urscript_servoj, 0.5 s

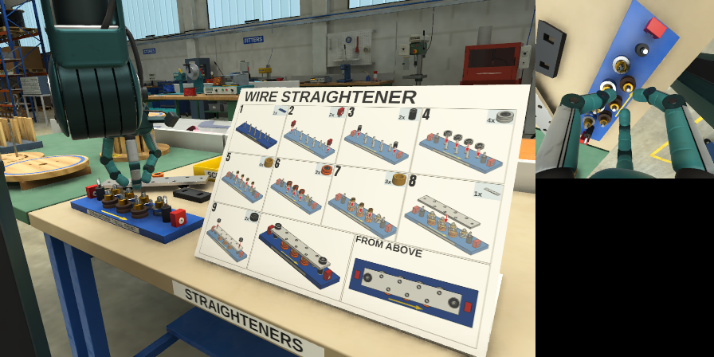R joints -101 -5 113 -35 -89 -121, 87 304 94, 0 1 -100, -81 -59 0, 29, tips 0 -23 152, 19 11 151, -20 12 151. Torso joints 843. Base. Camera 134 -462 295, 28 92 -28, 95 -30 -5
servoj([-1.7565, -0.0849, 1.9791, -0.6179, -1.5465, -2.1070])
rq_move(205)
set_thumb([0.000, -0.023, 0.152])
set_index([0.019, 0.011, 0.151])
set_middle([-0.020, 0.012, 0.151])
set_torso([0.843])
set_base([0.000, 0.000, 0.0000])

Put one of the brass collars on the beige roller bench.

servoj([-1.7659, -0.1051, 1.9482, -0.6265, -1.5261, -2.0572])
rq_move(198)
set_thumb([0.000, -0.025, 0.152])
set_index([0.021, 0.012, 0.152])
set_middle([-0.022, 0.013, 0.152])
set_base([0.000, 0.000, -0.0003])
